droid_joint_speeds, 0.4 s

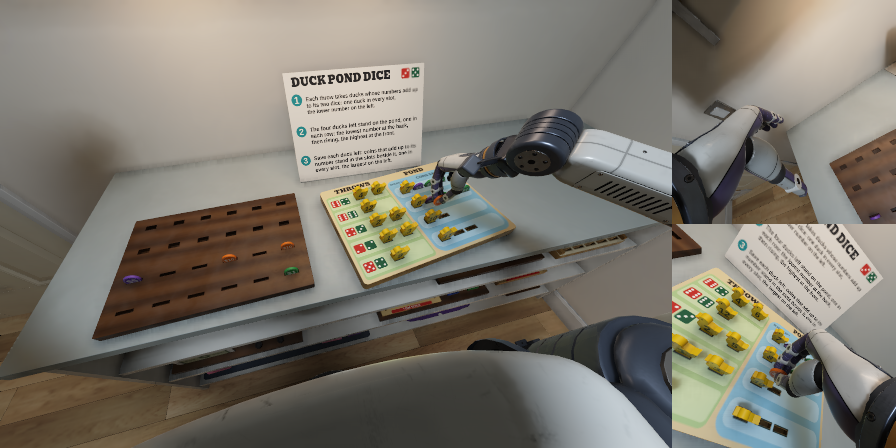R joints 90 93 -86 131 72 -63 36, 438 -362 907, 0 0 -100, 99 11 0, 1, tips 15 37 124, 24 54 125, 6 53 125, -10 42 56, -22 41 51. L joints 119 49 -75 67 82 -96 17, 607 380 1218, 0 0 -100, -100 0 0, 96, tips 15 12 123, 21 -106 124, 4 -106 125, -13 -107 122, -28 -104 102. Torso joints 579. Base. Head -15 51. Camera 123 -19 1284, 61 -16 -78, -25 -97 0

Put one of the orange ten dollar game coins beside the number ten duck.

[-0.19, 0.14, -0.14, -0.14, -0.06, 0.36, -0.23, 1.00, 0.000, 0.000, 0.000, 0.000, 0.000, 0.000, 0.000, 0.000, 0.000, 0.000, 0.000, 0.000, 0.000, 0.000, 0.000, 0.00, 0.00, 0.00, 0.00, 0.00, 0.00, 0.00, 0.00, 0.000, 0.000, 0.000, 0.000, 0.000, 0.000, 0.000, 0.000, 0.000, 0.000, 0.000, 0.000, 0.000, 0.000, 0.000, 0.000, 0.000, 0.000, 0.000, 0.00, 0.00]
